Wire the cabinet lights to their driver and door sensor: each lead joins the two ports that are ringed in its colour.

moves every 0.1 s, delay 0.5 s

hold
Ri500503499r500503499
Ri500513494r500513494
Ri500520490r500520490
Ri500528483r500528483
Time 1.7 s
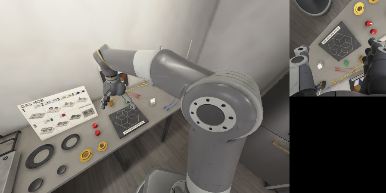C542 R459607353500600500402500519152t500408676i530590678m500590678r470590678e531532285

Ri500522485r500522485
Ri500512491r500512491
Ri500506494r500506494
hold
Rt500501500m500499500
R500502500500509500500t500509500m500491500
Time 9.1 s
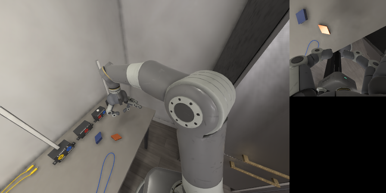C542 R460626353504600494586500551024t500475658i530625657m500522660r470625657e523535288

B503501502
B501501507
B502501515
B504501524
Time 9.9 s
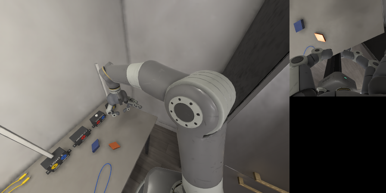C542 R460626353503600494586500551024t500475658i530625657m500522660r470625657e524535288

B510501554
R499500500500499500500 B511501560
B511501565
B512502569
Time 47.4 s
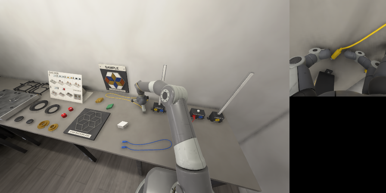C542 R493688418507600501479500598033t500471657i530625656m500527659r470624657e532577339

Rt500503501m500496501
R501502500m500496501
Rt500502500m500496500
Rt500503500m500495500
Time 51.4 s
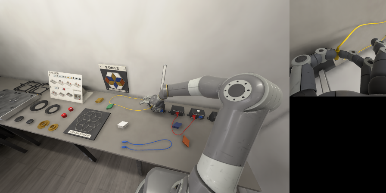C542 R513663397462589527420454539003t500485657i530596676m500511659r470596675e572546305

hold
hold
R501499500
hold
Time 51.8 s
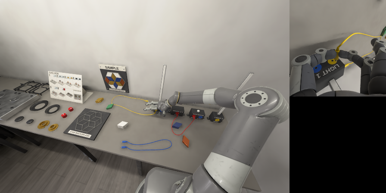C542 R520676394446582519420443518003t500485657i530596676m500511659r470596675e592561308

hold
R499499504
R499499508
R500499509
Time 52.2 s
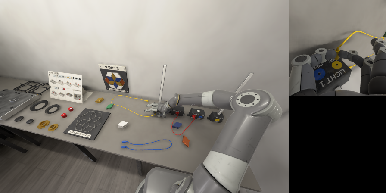C542 R521680395446582519420443518003t500485657i530596676m500511659r470596675e594565311

R501500507
R502500506
R502501507
R503501507
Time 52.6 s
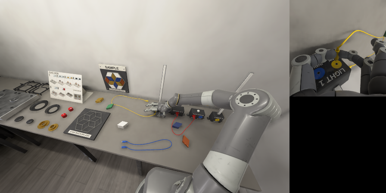C542 R521680396446582519420443518003t500485657i530596676m500511659r470596675e594565312

R503500509
R504500511
R505500511
R504500509
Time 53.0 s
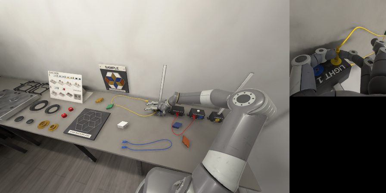C542 R521680400446582519420443518003t500485657i530596676m500511659r470596675e593566313

hold
R503499508
hold
R503499507
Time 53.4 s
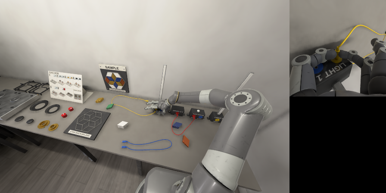C542 R522681402446582518420443518003t500485657i530596676m500511659r470596675e593568316

R501500503
R500500499
R500500499
R500500499
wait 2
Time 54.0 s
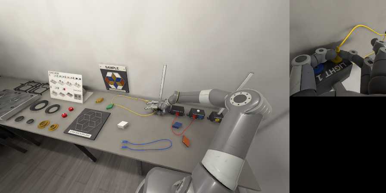C542 R522680403446582518420443518003t500485657i530596676m500511659r470596675e593568316

R500500500t500512493m500479488
R500499500t500501500m500499500
Rt500499500m500501500
R500499500t500497499m500502499
R500499499t500496499m500503499
R501497498t500492500i500508496m500508500r500508496
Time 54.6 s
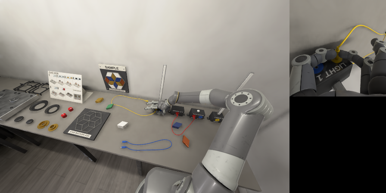C542 R522680402446582519420443518003t500485657i530596676m500511659r470596675e593567315

R505490495t500492500i500518490m500509500r500518490
R508481492t500495501i500520488r500520488
R506467487i500518488m500503500r500518488
R499457484i500512491r500511492
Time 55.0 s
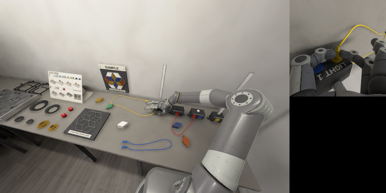C542 R522680402446582519420443518007t500483658i530596676m500513660r470596675e593567315

R483463486499503498500i500508493r500508494
R469475493499508496500r500505496
R470488498498513493500i500503497
R479496499497518491500r500502498
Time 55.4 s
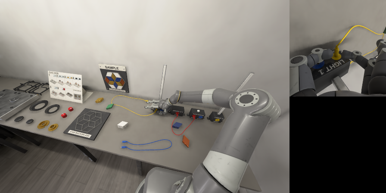C542 R524676399446582519420443518022t500475657i530611668m500521660r470610668e594564311

R484498500496520490500e448477496
R484499502496521490500e454485499
R484500503495521490500e458491502
R484500503494521490500e463497508
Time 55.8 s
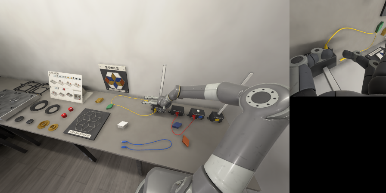C542 R517660394450584522419445523024t500475658i530623659m500522660r470623659e585550302

R484501505493522490500e469503514
R484503507492523491500e470509520
R485505510491524491500e468514525
R486506512489525491500e469520531
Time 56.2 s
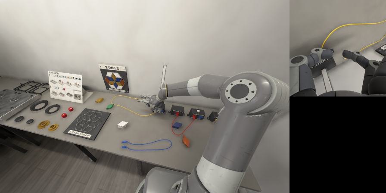C542 R510660395470591529423459550024t500475658i530624657m500522660r470624657e563541300

R488507514488526492500
R493508517487526494500
R496508517487525495500
R499509518487525496500
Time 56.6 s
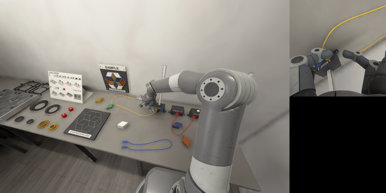C542 R503660397492597524441476577024t500475658i530624657m500522660r470624657e549542306

R501509518486525498500
R504509518488522499500
R506509519491517500500
R505506513495510501500
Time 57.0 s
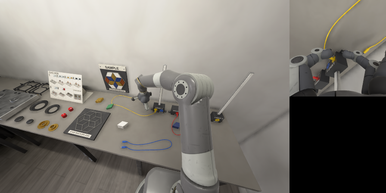C542 R499663402510599505474497597024t500475658i530624657m500522660r470625657e536553320

R503503505
R501500501500500500500
hold
R500500500500500500500
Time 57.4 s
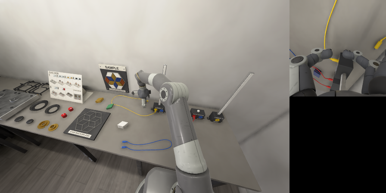C542 R499667410511597481512518598024t500475658i530624657m500522660r470625657e528572335

Rt500499500m500501500
R502503503t500498500m500503500
R504510508
R506517509
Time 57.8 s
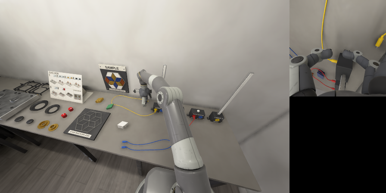C542 R500668413509596475521523595024t500475658i530624657m500522660r470625657e527580340

R506522508
R504522505
R501519502
R498512495
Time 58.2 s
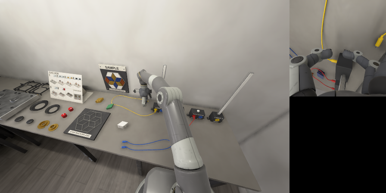C542 R500669414509597475521523595025t500474658i530624657m500523660r470625657e527581341

R496504487
R494500480
R492499476
R491499475
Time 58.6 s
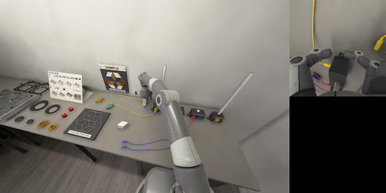C542 R502678417509596475521523595028t500473658i530624657m500525660r470625657e527588343

R492499475e506480490
R492500475
R492500475
R492499475
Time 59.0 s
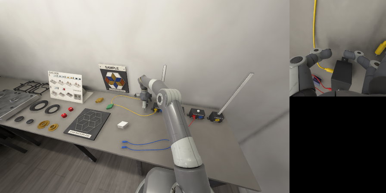C542 R501681412509596475521523595028t500473658i530625657m500525660r470625657e528583342

R492499475
R492500476
R493500478
R495494485
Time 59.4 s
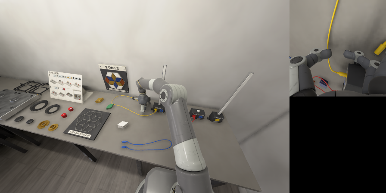C542 R497681401509597476521522595028t500473658i530625657m500525660r470625657e530574337

R498485495
R500483509502499500500
R502487523505497501500
R502493533507495501500
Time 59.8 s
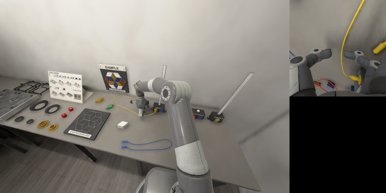C542 R493681390509597476521522595028t500473658i530625657m500525660r470625657e530566332

R503499538509494501500
R503503540509494501500
R503503539509495502500
R502502534508496502500
